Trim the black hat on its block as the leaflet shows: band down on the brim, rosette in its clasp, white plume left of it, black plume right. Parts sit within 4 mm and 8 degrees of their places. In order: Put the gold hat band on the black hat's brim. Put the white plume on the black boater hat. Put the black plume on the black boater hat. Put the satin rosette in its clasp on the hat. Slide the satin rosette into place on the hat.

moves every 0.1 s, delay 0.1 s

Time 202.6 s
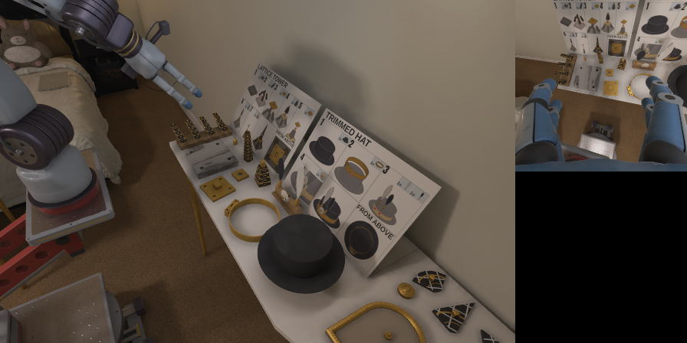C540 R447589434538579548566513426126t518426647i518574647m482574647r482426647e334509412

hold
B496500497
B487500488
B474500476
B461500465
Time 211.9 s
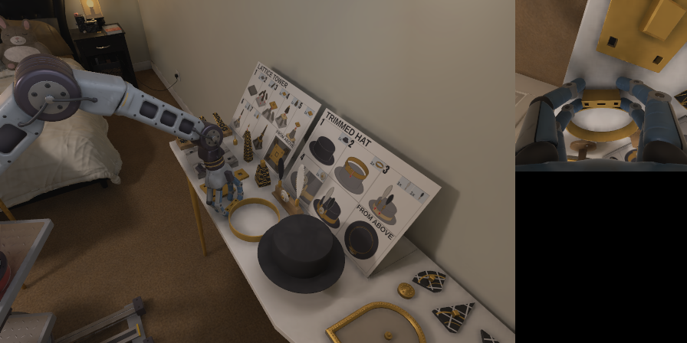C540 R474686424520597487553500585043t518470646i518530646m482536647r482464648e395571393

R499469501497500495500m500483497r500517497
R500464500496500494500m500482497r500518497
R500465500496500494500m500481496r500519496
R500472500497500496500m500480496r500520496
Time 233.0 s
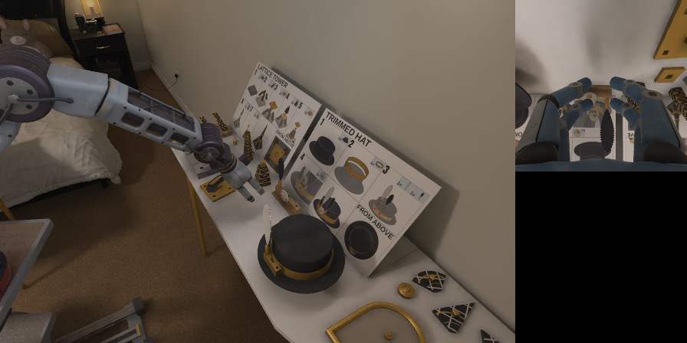C540 R494670425541588525446501584026t518479646i518521647m482521646r482479646e395564380

R521510517
R517509510
R510505505
hold
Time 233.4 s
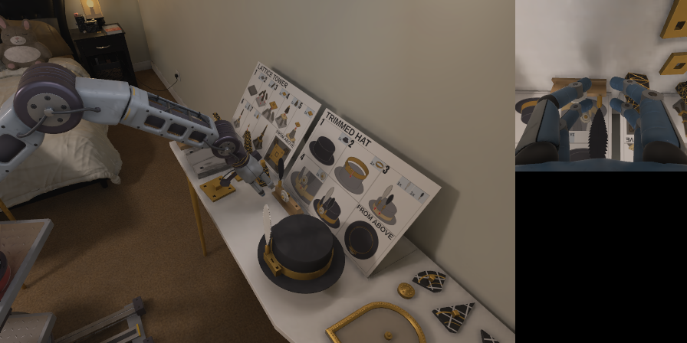C540 R502674433541588525446501584026t518479646i518521647m482521646r482479646e401574385

hold
hold
hold
R506503502500499500500
R513506505
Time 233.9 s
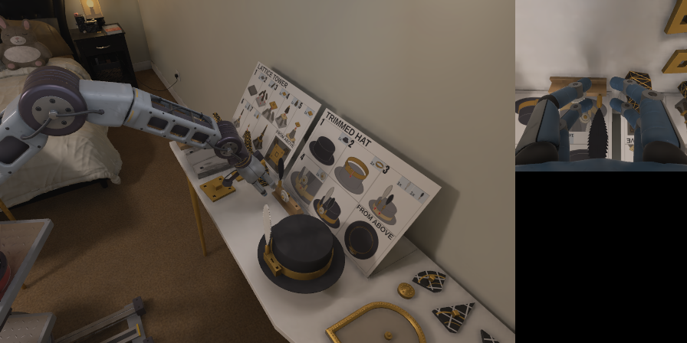C540 R503675434541588525446501584026t518479646i518521647m482521646r482479646e402574385

R517509507500499500500
R516508508
R513508507
R510506506
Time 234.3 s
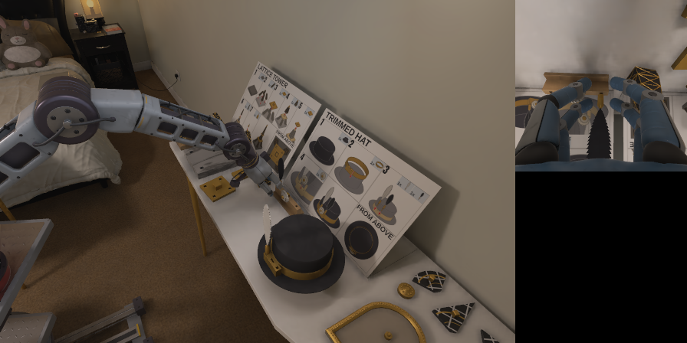C540 R509678436541588526445501584026t518479646i518521647m482521646r482479646e406581387

R507503503
R504502502
hold
hold
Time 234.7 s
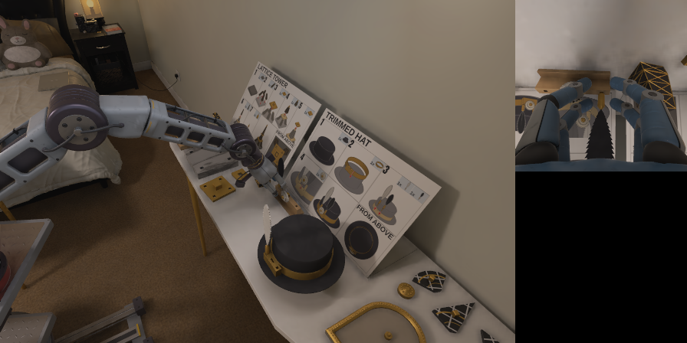C540 R512679438541588526445501584026t518479646i518521647m482521646r482479646e408586388

hold
Rt500501500i500498500m500499500r500501500
Rt500505500i500495500m500495500r500504500
hold
Rt500505500i500495500m500495500r500504500
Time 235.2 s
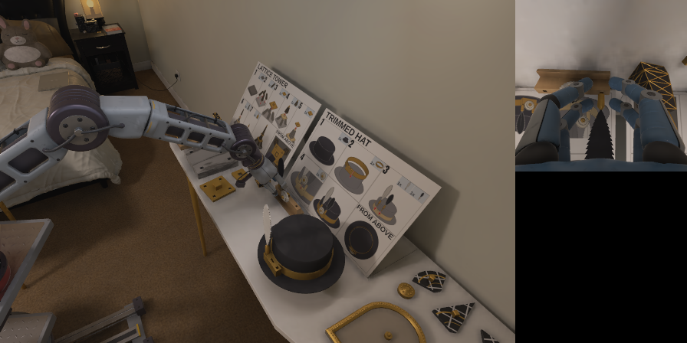C540 R512680438541588526445501584020t518482646i518518647m482519647r482481646e408586388

Rt500505500i500495500m500495500r500504500
Rt500505500i500495500m500495500r500504500
Rt500505500i500495500m500495500r500504500
Rt500505500i500495500m500495500r500504500
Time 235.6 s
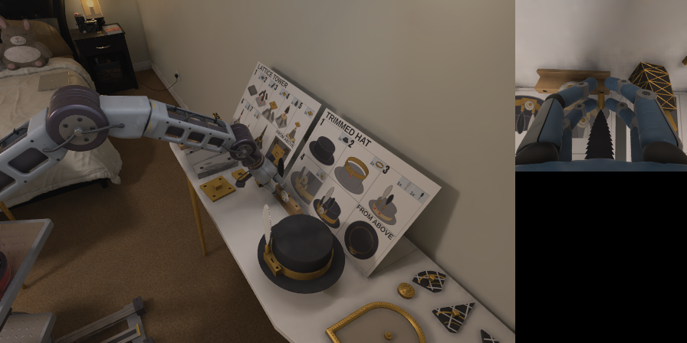C540 R512680438541588526445501584008t518488646i518512647m482513647r482485646e408586388

Rt500505500i500495500m500495500r500504500
Rt500505500i500495500m500500499r500499500
Rt500501500i500498499m500497499r500503499
Rt500503498i500494497m500491497r500508497
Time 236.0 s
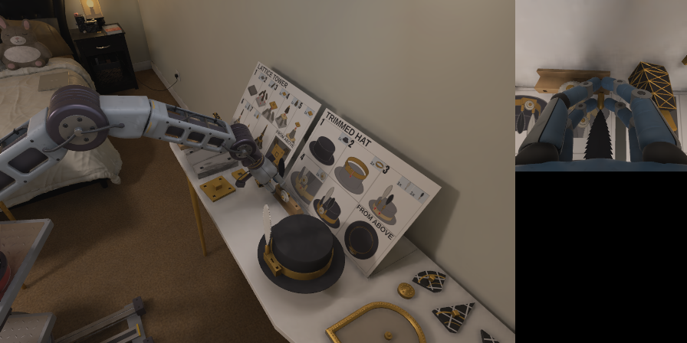C540 R512679438541588526445501584000t518494647i518508647m482512647r482486647e408586388

Rt500504497i500492496m500490496r500510496
hold
Rt500501499i500497498m500494497r500505498
Ri500497499m500495498
R500495500
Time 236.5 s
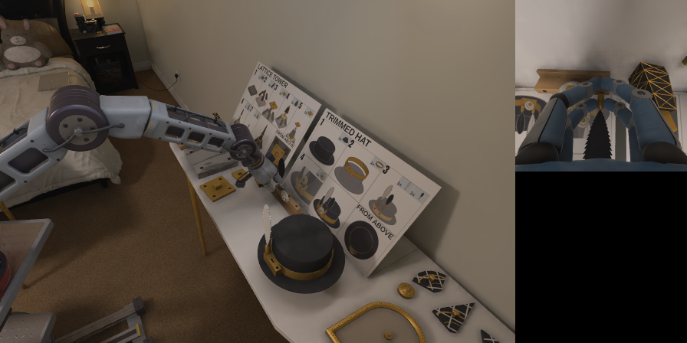C540 R512680438541588526445501584000t518493646i518506646m482511646r482487647e408586388

R500488500m500494498
R499479499r500506498
R497472498
R491469493
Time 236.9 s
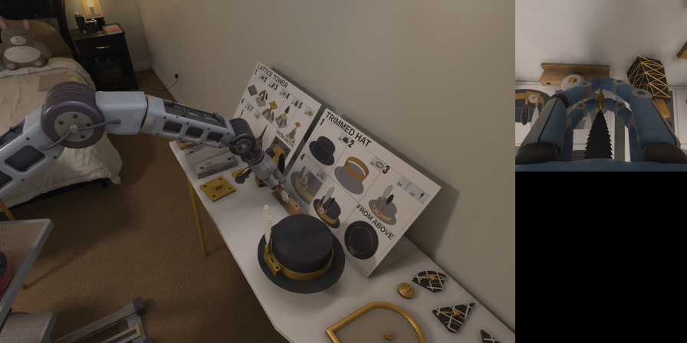C540 R512674438541588526445501584000t518493646i518506646m482511647r482487647e407583387

R483470485
R477476473
R475483461
R476491454
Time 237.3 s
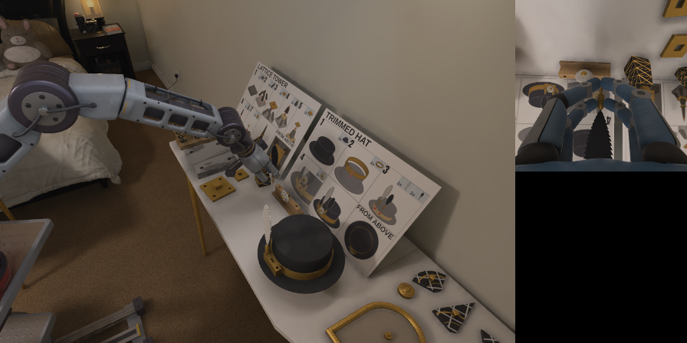C540 R505663430541587526445501584000t518493646i518506646m482511647r482487647e400571383

R478494451
R479494450499500500500
R481494449
R483494449
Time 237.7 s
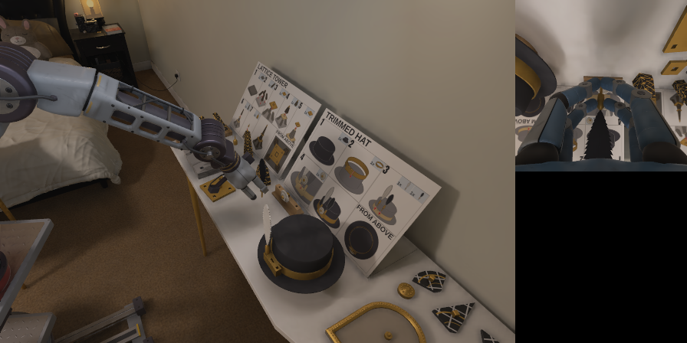C540 R496660410542587525445502584000t518493646i518506646m482511647r482487647e393559372

R485494448
R487494447499501501500
R491494446
R495494447
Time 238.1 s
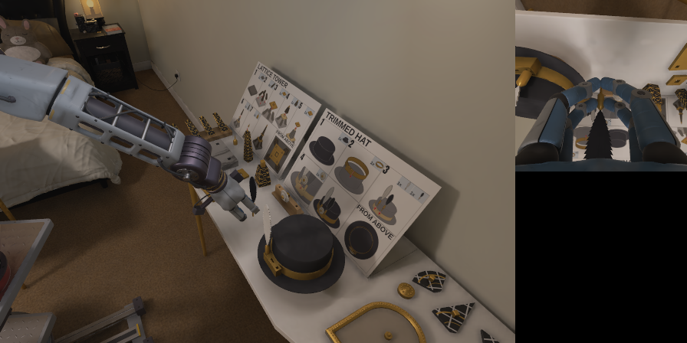C540 R490657389541588525446502584000t518493646i518506646m482511647r482487647e387552362

R498494446499500500500
R503494447
R508494447
R514495449
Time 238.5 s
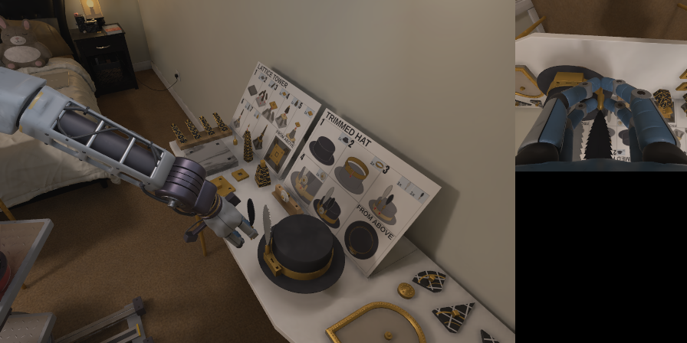C540 R490655367541588524446502584000t518493646i518506646m482511647r482487647e385549352

R519496453499501500500
R523498465
R525501481
R522503496
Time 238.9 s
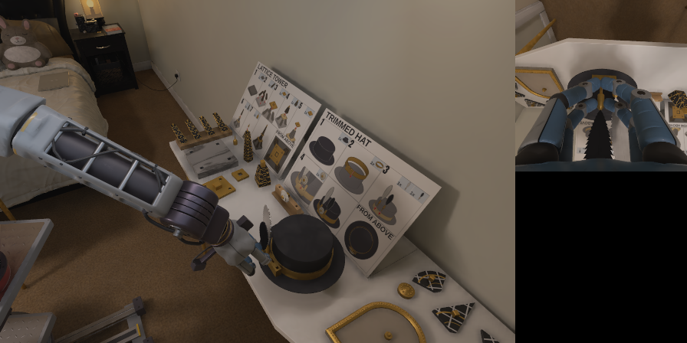C540 R498653350541588523446503584000t518493646i518506646m482511647r482487647e389553344

R517504503
R511502505
R507502504
R504501502
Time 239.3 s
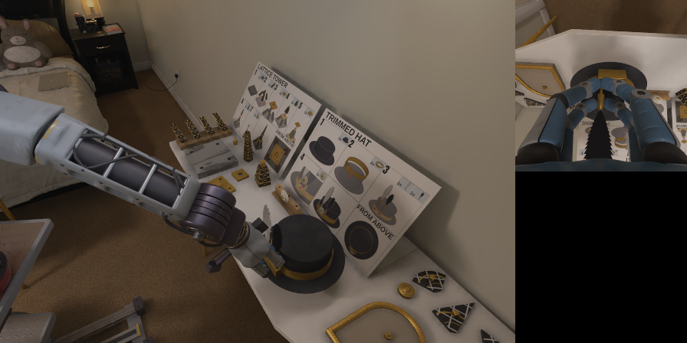C540 R505655351541588523446503584000t518493646i518506646m482511647r482487647e394558344

hold
hold
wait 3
R500503501
R500506501499500499500
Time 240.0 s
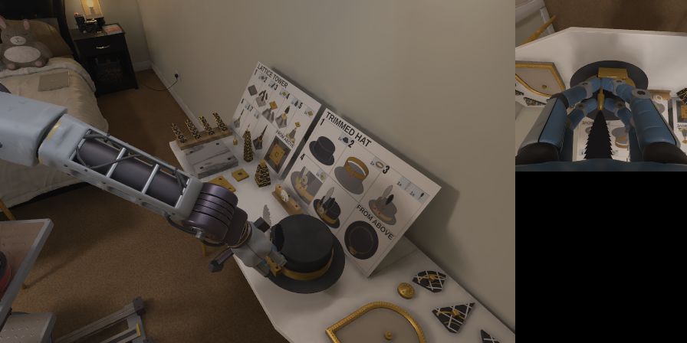C540 R505655351541588523446503584000t518493646i518506646m482511647r482487647e395558344

R500508500
R500506500
R500506500
R500505500
